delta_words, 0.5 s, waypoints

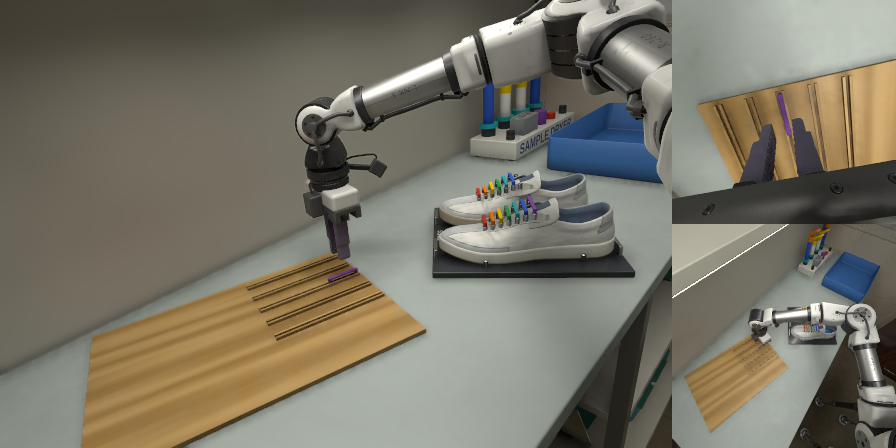R -42 341 661, -1 100 0, 44 1 -90, 19. Base. Camera 1212, -6 40 91, 99 14 0

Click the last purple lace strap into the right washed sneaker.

R left 1 down 39 near 1 tipaway 0 B500500500
